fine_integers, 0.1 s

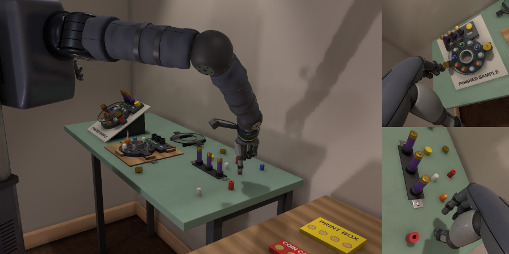R 442 -497 64, 0 0 -100, 91 41 0, 15, tips 15 26 124, 16 68 126, 6 43 74, -10 40 66, -21 39 60. L 461 314 274, 1 0 -100, -99 17 -1, 96, tips 15 12 123, 21 -106 124, 4 -106 125, -13 -107 122, -28 -104 102. Base. Camera -576 -920 526, 82 49 -29, 52 -86 1
44211,-49676,6380,-16985,-26406,-43,1498,1537,2568,12431,1562,6818,12586,629,4313,7428,-986,4049,6607,-2139,3866,5954,46119,31435,27355,-20220,23992,-68,9600,1511,1200,12309,2107,-10567,12423,401,-10621,12529,-1251,-10689,12155,-2812,-10439,10221,0,0,0

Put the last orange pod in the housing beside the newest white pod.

44182,-49674,5836,-16889,-26499,79,1477,1539,2516,12433,1518,6836,12579,625,4328,7414,-990,4053,6552,-2115,3870,5961,46117,31496,27338,-20221,23993,-70,9600,1511,1200,12309,2107,-10567,12423,401,-10621,12529,-1251,-10689,12155,-2812,-10439,10221,4,-1,3
